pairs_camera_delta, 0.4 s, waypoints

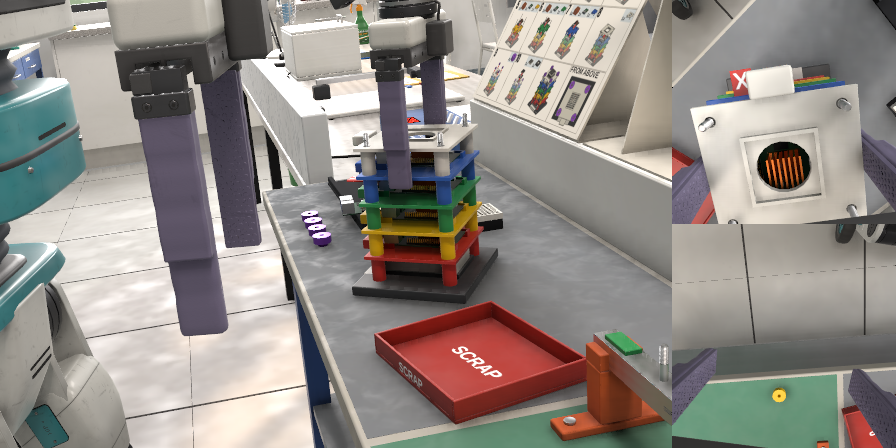R -68 25 508, 11 95 30, 4 -31 95, 128. L 96 -71 962, 10 95 30, 41 -32 86, 120. Base. Camera 379, -11 -95 -30

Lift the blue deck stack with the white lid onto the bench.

L: position x=-2 y=-22 z=-7 grip=-10 | base forward=+0 left=+0 turn_left=+0.0
